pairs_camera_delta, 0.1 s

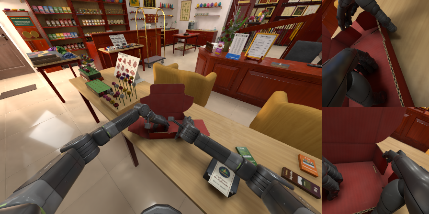R 121 138 693, -25 51 83, 54 -64 55, 96, tips 6 -25 116, 21 133 106, 3 131 107, -12 131 105, -31 125 83. L -1 158 719, 0 77 64, -98 14 -17, 51, tips 15 -14 124, 21 -80 125, 4 -80 125, -12 -81 122, -27 -83 109. Base. Head 2 38. Camera 1399, 0 -77 -64

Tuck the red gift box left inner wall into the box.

R: position x=+0 y=+5 z=+7 rotation rx=-2.2 ry=-0.8 rz=+0.7 thumb thumb_x=+0 thumb_y=-1 thumb_z=-1 index index_x=-4 index_y=-4 index_z=+3 middle middle_x=+2 middle_y=-5 middle_z=+2 little little_x=+0 little_y=+0 little_z=+0 | L: position x=+0 y=-7 z=-4 rotation rx=-0.1 ry=+0.0 rz=+0.1 grip=-1 thumb thumb_x=+0 thumb_y=+0 thumb_z=+0 index index_x=+0 index_y=+1 index_z=+0 middle middle_x=+0 middle_y=+1 middle_z=+0 ring ring_x=+0 ring_y=+0 ring_z=+0 little little_x=+0 little_y=-1 little_z=+0 | base forward=+0 left=+0 turn_left=+0.0
